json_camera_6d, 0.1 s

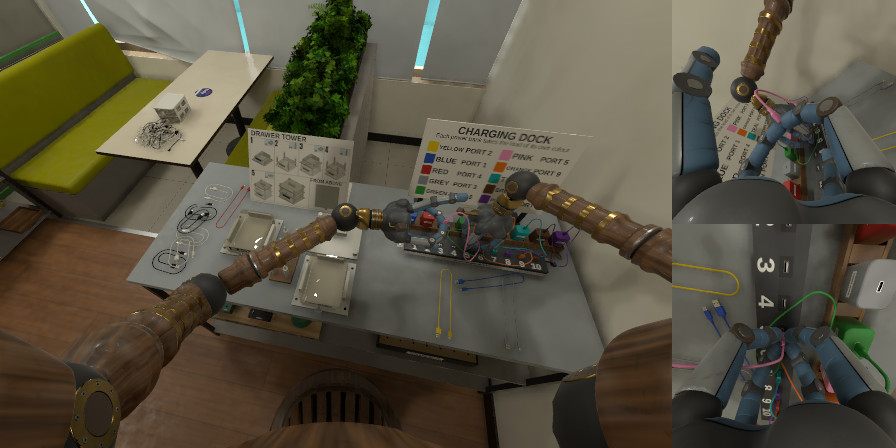R 490 70 960, -11 63 77, 79 -41 45, 8, tips 0 -17 178, 14 0 179, 2 12 179, -16 -1 179. L 307 3 743, 100 8 -6, -10 81 -58, 0, tips 0 8 163, 115 0 177, 0 -9 163, -115 0 177. Base. Head 0 54. Camera 886, 0 -58 -81
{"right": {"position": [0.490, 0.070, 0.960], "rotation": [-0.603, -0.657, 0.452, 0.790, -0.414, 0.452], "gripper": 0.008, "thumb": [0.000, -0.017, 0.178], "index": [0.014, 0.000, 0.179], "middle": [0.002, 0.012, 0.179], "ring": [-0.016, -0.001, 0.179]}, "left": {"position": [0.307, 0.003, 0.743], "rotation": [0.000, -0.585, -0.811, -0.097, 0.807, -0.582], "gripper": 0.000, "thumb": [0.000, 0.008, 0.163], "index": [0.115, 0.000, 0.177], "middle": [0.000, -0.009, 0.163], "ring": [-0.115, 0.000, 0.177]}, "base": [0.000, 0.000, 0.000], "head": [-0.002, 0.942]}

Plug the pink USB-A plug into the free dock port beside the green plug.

{"right": {"position": [0.491, 0.069, 0.961], "rotation": [-0.604, -0.657, 0.450, 0.793, -0.440, 0.421], "gripper": 0.000, "thumb": [0.000, -0.009, 0.175], "index": [0.004, 0.000, 0.173], "middle": [0.000, 0.000, 0.172], "ring": [-0.004, 0.000, 0.173]}, "left": {"position": [0.308, 0.003, 0.743], "rotation": [0.001, -0.585, -0.811, -0.097, 0.807, -0.583], "gripper": 0.000, "thumb": [0.000, 0.002, 0.159], "index": [0.115, 0.000, 0.177], "middle": [0.000, -0.001, 0.157], "ring": [-0.115, 0.000, 0.178]}, "base": [0.000, 0.000, 0.000], "head": [-0.001, 0.943]}
